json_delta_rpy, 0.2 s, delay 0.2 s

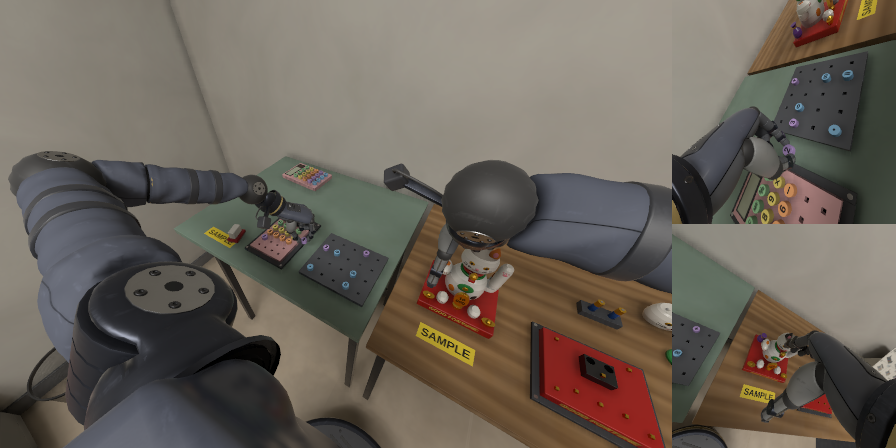R 433 85 270, 0 0 -100, 100 0 0, 96, tips 15 -12 123, 21 106 124, 4 106 125, -13 107 122, -28 104 102. L 415 463 61, 2 -1 -100, -83 55 -3, 6, tips 15 -31 124, 16 -59 125, 7 -45 63, -10 -42 56, -22 -41 51. Base. Camera 111 56 601, 53 49 -69, 67 -74 0

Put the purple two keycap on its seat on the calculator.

{"left": {"position": {"x": -20.3, "y": 33.7, "z": -0.1}, "grip": 0.00}}
